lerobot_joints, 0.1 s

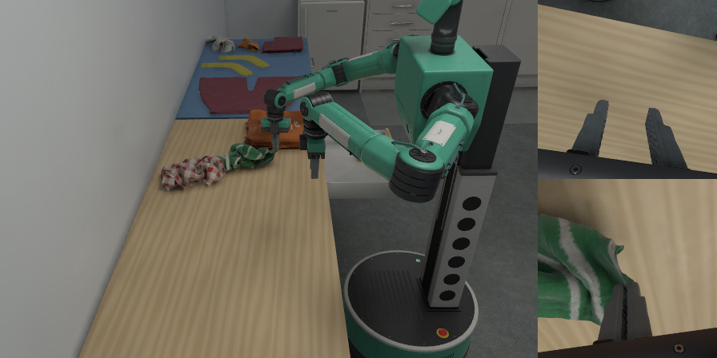R joints 50 46 -62 97 69 -86 -39, 584 -257 887, 0 12 -99, -99 12 1, 2. L joints 103 64 -95 125 -82 91 -118, 461 284 1124, 1 -1 -100, -1 100 -1, 38. Torso joints 717. Base. Camera 549 1454 1896, 3 -82 -57, -100 -2 -3
{"right_j1.pos": 50.4, "right_j2.pos": 46.1, "right_j3.pos": -61.6, "right_j4.pos": 96.8, "right_j5.pos": 68.5, "right_j6.pos": -85.6, "right_j7.pos": -39.2, "right_grip.pos": 2, "left_j1.pos": 102.9, "left_j2.pos": 63.7, "left_j3.pos": -95.1, "left_j4.pos": 125.3, "left_j5.pos": -82.1, "left_j6.pos": 91.4, "left_j7.pos": -118.1, "left_grip.pos": 35, "t1.pos": 716.6, "forward.pos": 0.0, "left.pos": 0.0, "turn_left.pos": 0.0}

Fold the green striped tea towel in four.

{"right_j1.pos": 51.9, "right_j2.pos": 47.1, "right_j3.pos": -59.1, "right_j4.pos": 99.7, "right_j5.pos": 72.6, "right_j6.pos": -87.5, "right_j7.pos": -39.1, "right_grip.pos": 1, "left_j1.pos": 102.9, "left_j2.pos": 63.7, "left_j3.pos": -95.1, "left_j4.pos": 125.3, "left_j5.pos": -82.1, "left_j6.pos": 91.4, "left_j7.pos": -118.1, "left_grip.pos": 35, "t1.pos": 716.6, "forward.pos": 0.1, "left.pos": 0.0, "turn_left.pos": 0.0}
